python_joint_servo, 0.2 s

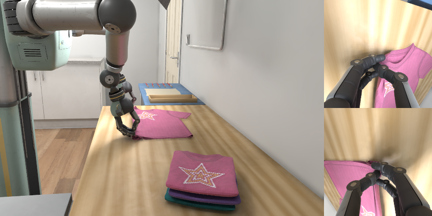R joints 95 35 -126 133 -62 -39 2, 411 -169 29, 35 0 -94, -94 0 -35, 0, tips 0 -3 142, 23 -5 140, 0 14 147, -23 -1 143. L joints 94 46 -125 134 -61 -40 -9, 408 210 30, 34 0 -94, 94 0 34, 0, tips 0 -2 140, 23 7 140, 0 -14 149, -23 -2 144. Torso joints 735. Base. Camera 402 -1136 398, 13 96 -27, 99 -13 3
right.servo_j([1.659, 0.616, -2.199, 2.317, -1.086, -0.683, 0.031])
right.gripper.move(0.000)
right.move_thumb(0.000, -0.003, 0.142)
right.move_index(0.023, -0.005, 0.140)
right.move_middle(0.000, 0.014, 0.147)
right.move_ring(-0.023, -0.001, 0.143)
left.servo_j([1.641, 0.808, -2.183, 2.342, -1.056, -0.690, -0.159])
left.gripper.move(0.000)
left.move_thumb(0.000, -0.002, 0.140)
left.move_index(0.023, 0.007, 0.140)
left.move_middle(0.000, -0.014, 0.149)
left.move_ring(-0.023, -0.002, 0.144)
torso.move(0.735)
base.move(0.000, 0.000, 0.000)

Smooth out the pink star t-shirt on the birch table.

right.servo_j([1.659, 0.616, -2.199, 2.317, -1.087, -0.684, 0.034])
right.move_thumb(0.000, 0.018, 0.129)
right.move_index(0.023, -0.006, 0.140)
right.move_middle(0.000, -0.008, 0.139)
right.move_ring(-0.023, -0.007, 0.140)
left.servo_j([1.641, 0.808, -2.183, 2.342, -1.056, -0.691, -0.158])
left.move_thumb(0.000, -0.018, 0.129)
left.move_middle(0.000, 0.009, 0.139)
left.move_ring(-0.023, 0.007, 0.140)
base.move(0.000, 0.000, 0.001)
